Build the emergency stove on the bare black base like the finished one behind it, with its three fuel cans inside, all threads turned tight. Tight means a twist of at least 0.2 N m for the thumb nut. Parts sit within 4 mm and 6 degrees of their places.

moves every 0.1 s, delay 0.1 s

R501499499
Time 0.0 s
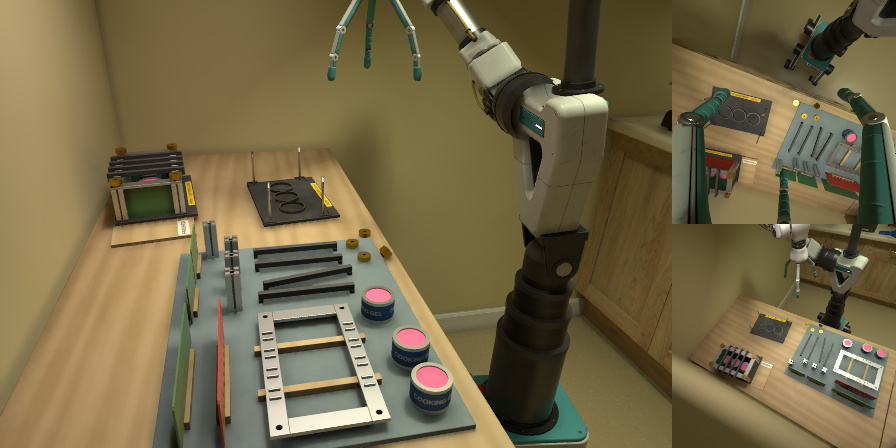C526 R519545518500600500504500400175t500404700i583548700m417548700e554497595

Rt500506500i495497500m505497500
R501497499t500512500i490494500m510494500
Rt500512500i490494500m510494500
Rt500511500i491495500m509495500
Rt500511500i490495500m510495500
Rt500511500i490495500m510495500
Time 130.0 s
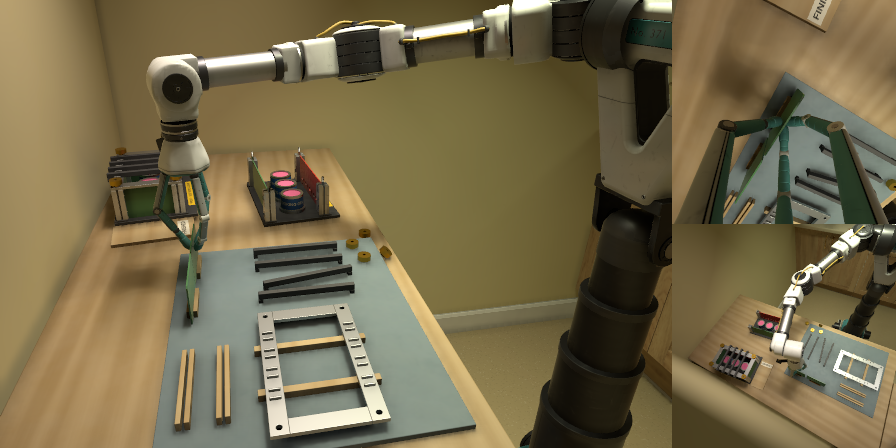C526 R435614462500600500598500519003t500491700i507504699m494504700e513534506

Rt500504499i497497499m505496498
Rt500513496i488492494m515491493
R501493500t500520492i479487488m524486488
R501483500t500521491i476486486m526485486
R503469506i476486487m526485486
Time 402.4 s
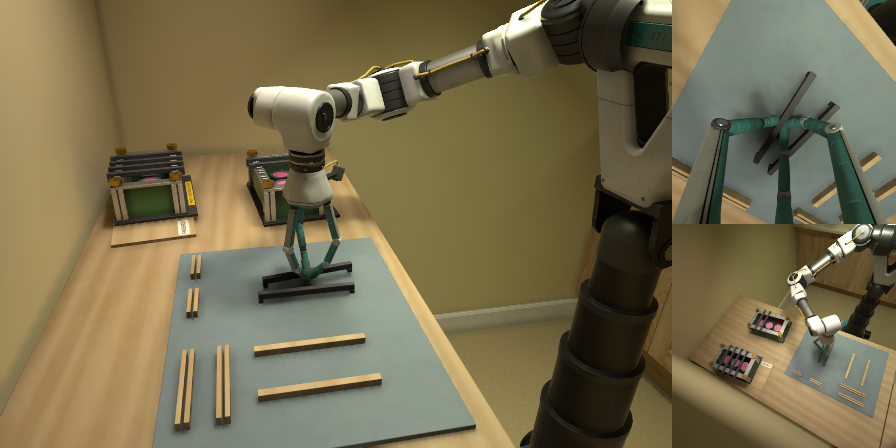C526 R488621451500600500535500406003t500486698i503503698m496503698e530557529

R495453537501501500500
R492454554
R490460567500502500500
R489467575500502500500
R488473579500502500500
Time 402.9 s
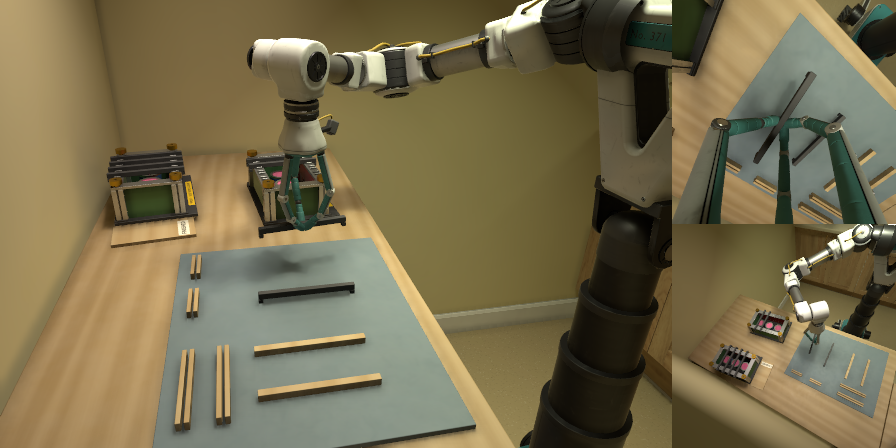C526 R485605470500600500534500406003t500486698i503503698m496503698e534549540

R487478580
R487480580501502500500
R488481581501502500500
R488483580501502500500
R487486580501502501500
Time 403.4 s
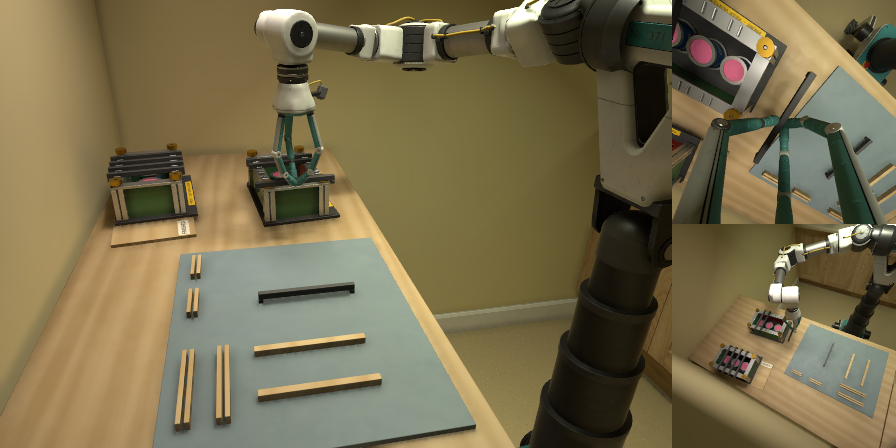C526 R479596507500600500531500405003t500486698i503503698m496503698e550535559

R489494574
R491505563
R494514545
R496519526
R499516512
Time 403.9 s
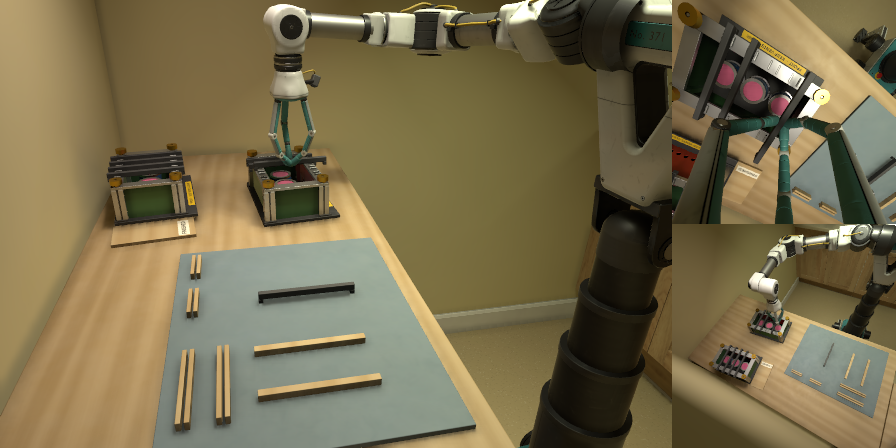C526 R475598531500600500530500405003t500486698i503503698m496503698e557530565

R500509503
hold
hold
R502499499
hold
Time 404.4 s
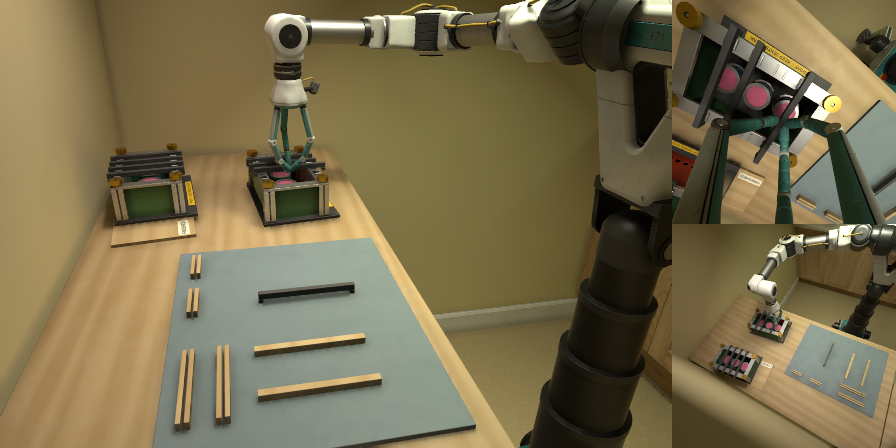C526 R474602533500600501530501405003t500486698i503503698m496503698e558530565

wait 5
R501497498
hold
hold
hold
R502498499499500500500
R502499499498499499500
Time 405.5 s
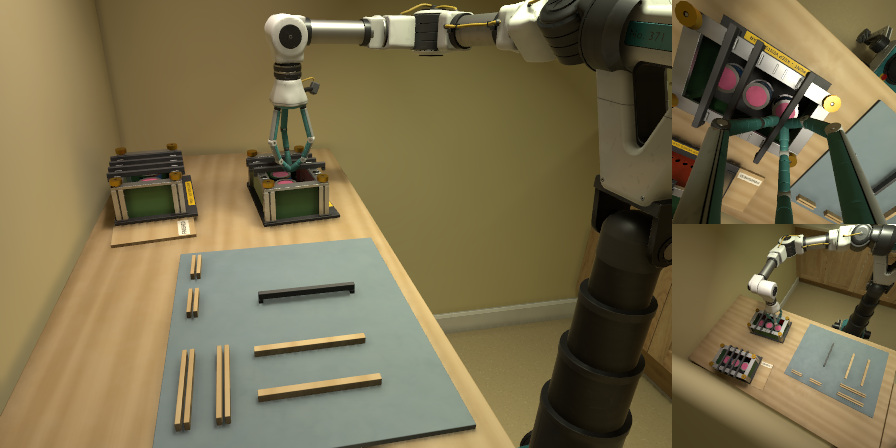C526 R474602532500600501530501405003t500486698i503503698m496503698e558530565

R502500499497499498500
R502502499
R502503499499499499500
R502504499
R502505499
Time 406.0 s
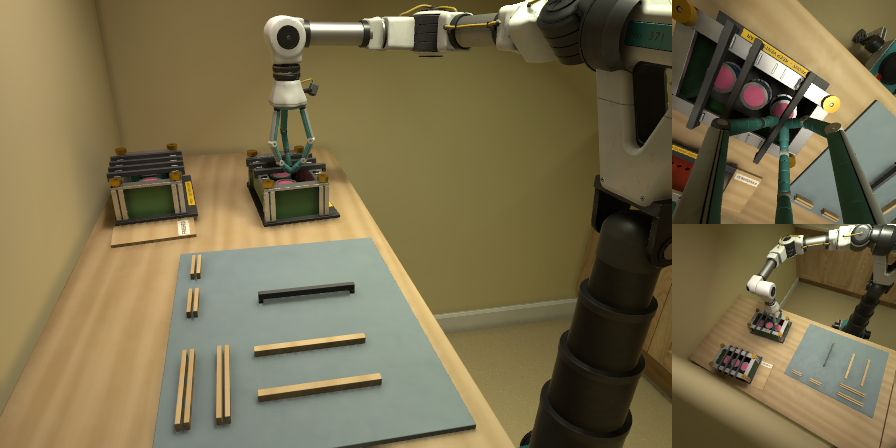C526 R475603532502600498531497405003t500486698i503503698m496503698e558531565

R502505499
R502505499
hold
R501501499
R501499499
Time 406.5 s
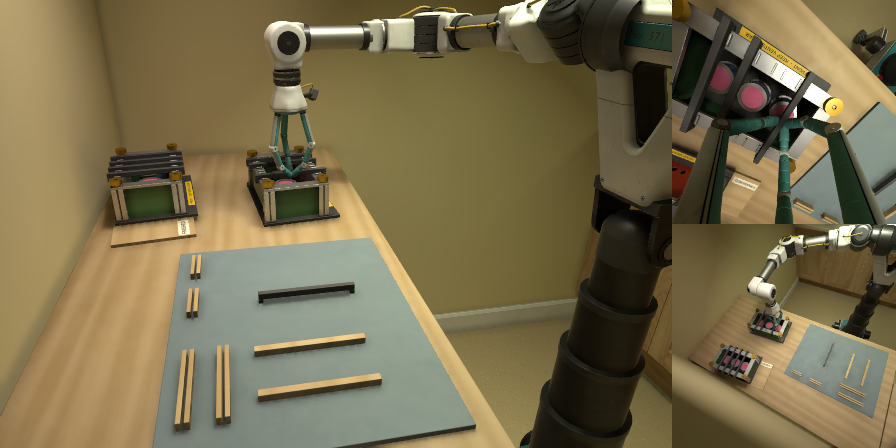C526 R475606532502600498531497405003t500486698i503503698m496503698e558531565

Rt500517494i479487489m522487489
Rt500506498i493495497m507496497
Rt500499500i501500500m499500500
Rt500499500i501500500m499500500
Rt500499500i501501500m499501500
Rt500498500i502501500m499501500
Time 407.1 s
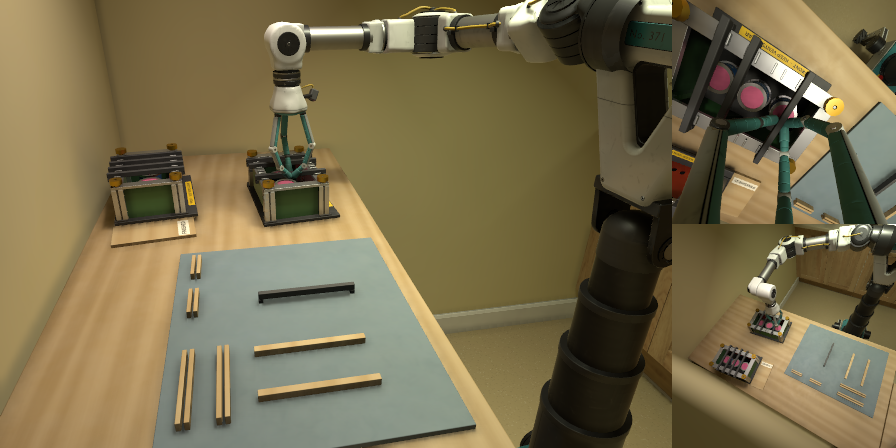C526 R475606532502600498531497405008t500483698i505504699m493504699e558531565

Rt500494500i507503500m494503500
Rt500491500i513507500m489506500
Rt500494501i511506500
Rt500498501
Rt500502501
Rt500503500m499500500
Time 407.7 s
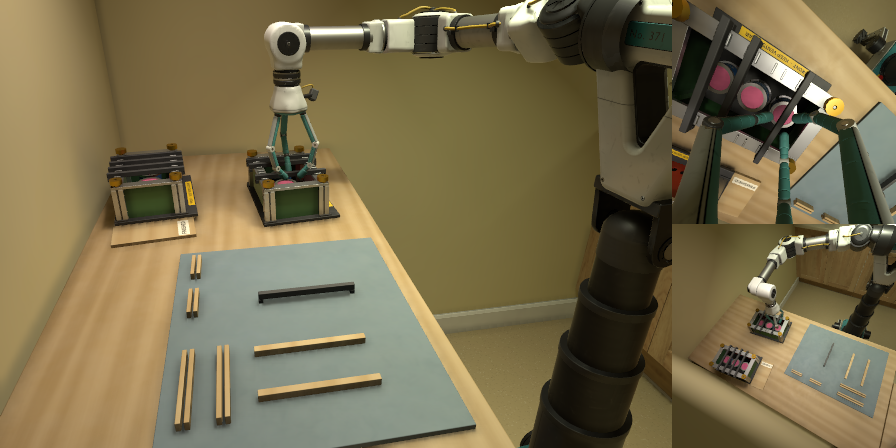C526 R475606532502600498531498405031t500475699i517511699m483510699e558531565

Rt500503500
Ri501500500
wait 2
R501489499
R502480497
R503471489
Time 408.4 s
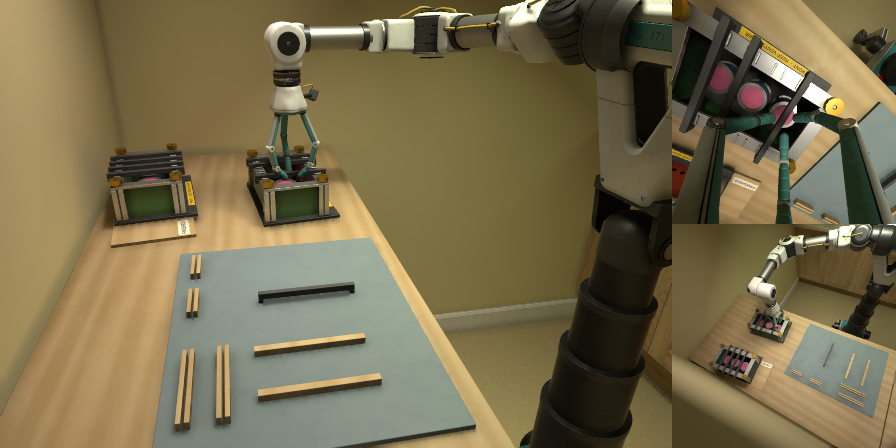C526 R475604532502600498531497405030t500478699i519511699m482510699e558531565

R505470477
R507476458500501500500
R510486440500502500500
R512497428501503500500
R513505422501503500500
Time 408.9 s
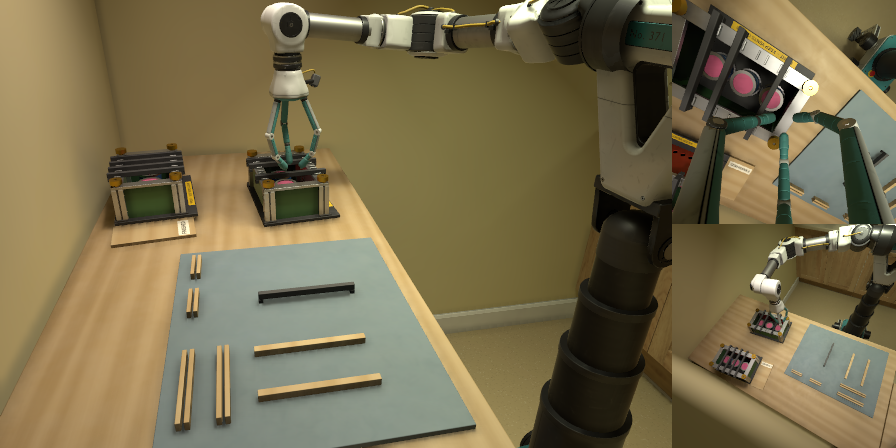C526 R477595518501600498530498405030t500478699i519511699m482510699e552533561

R513510419501503501500
R513512419500503501500e470522471
R513513419500504500500
R513512419500504500500
R514512419500504500500
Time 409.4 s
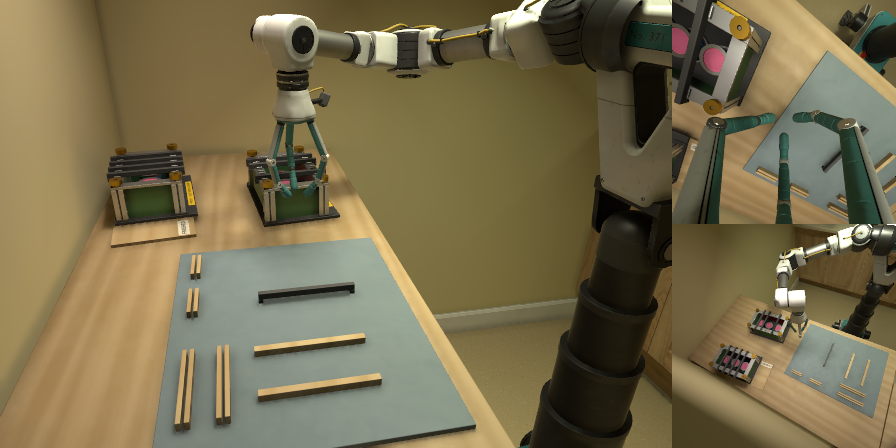C526 R481600488500600499526499403030t500478699i519511699m482510699e542541551

R514512419500504501500
R514513419
R513513421500503501500
R512516428
R510519440500502500500
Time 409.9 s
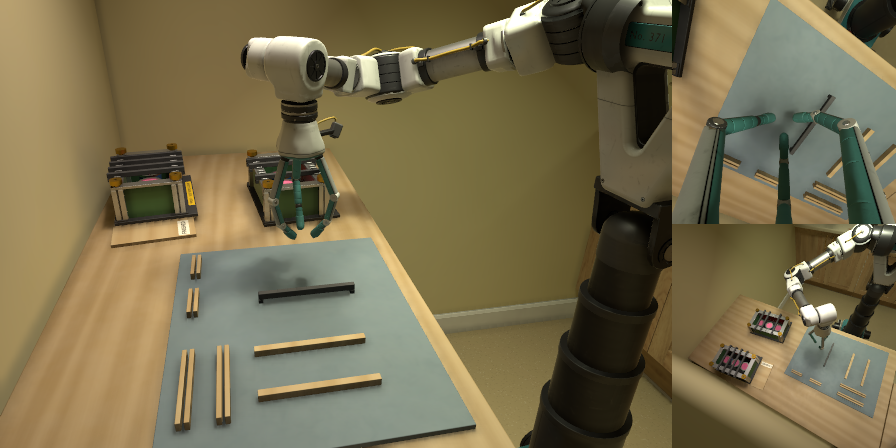C526 R486606451500600500521500402030t500478699i519511699m482510699e526553526

R508520459
R505518477
R503513491
hold
hold
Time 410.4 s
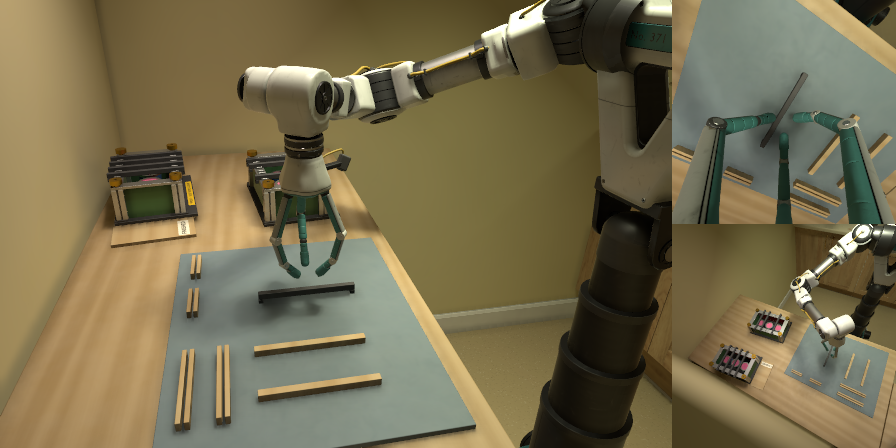C526 R488613438500600500519500402030t500478699i519511699m482510699e523557518

hold
hold
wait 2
R501505499
R501512499
R501520500
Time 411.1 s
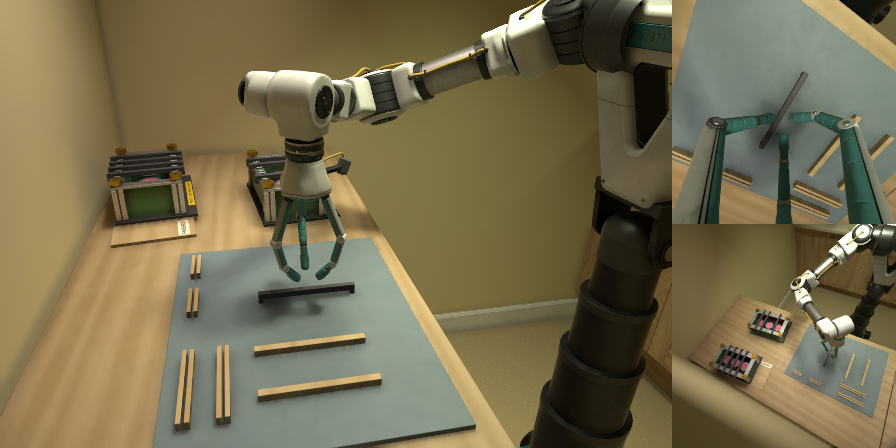C526 R488616438500600500519500402030t500478699i519511699m482510699e524558518

R501523500t500502500i499499500m501499500
R502521500t500504500i497498500m503498500
R502516500t500504500
R501509499t500504500i497498500m503498500
R501504499t500504500i497498500m503498500
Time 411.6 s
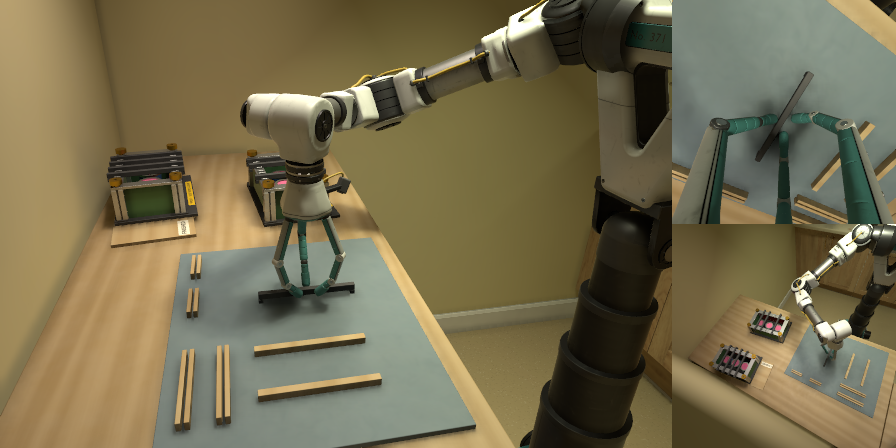C526 R488624438500600500519500402022t500483699i516509699m485509699e526561518

Rt500504500i497498500m503498500
Rt500499500i497498500m503498500
Rt500498500i497498500m503498500
Ri497498500m504498500
Ri497498500
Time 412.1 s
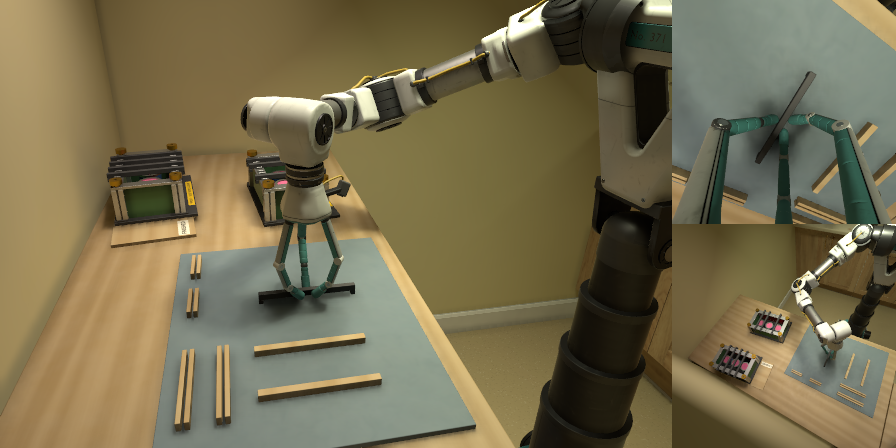C526 R488624438500600500519500402015t500483699i511506699m489506699e526561518

Ri497498500m504498500
Ri497498500m504498500
Ri497498500m504498500
R501499500i496498500m504497500
Ri496498500m504497500
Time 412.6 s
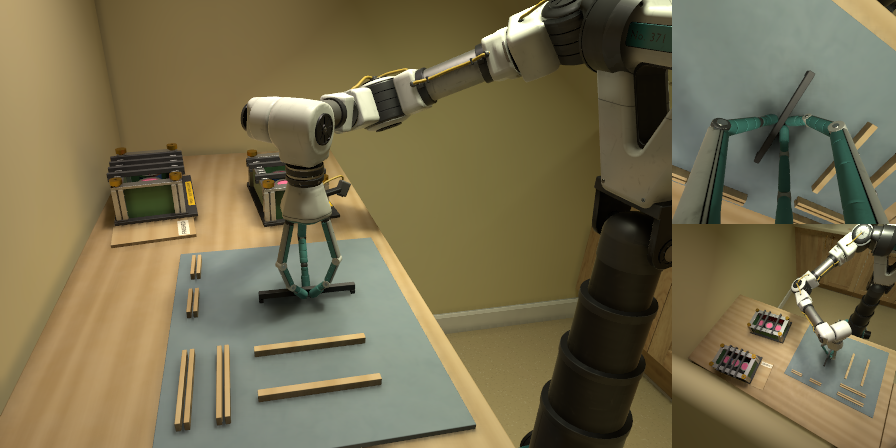C526 R488624438500600500519500402009t500483699i508504699m494504699e526561518

Ri496498500m499500500
R501499500i499499500m501499500
Rt500510497i489493495m512493495
Rt500519493i479487488m524486488
Rt500525490i470483483m531482482
R501494500
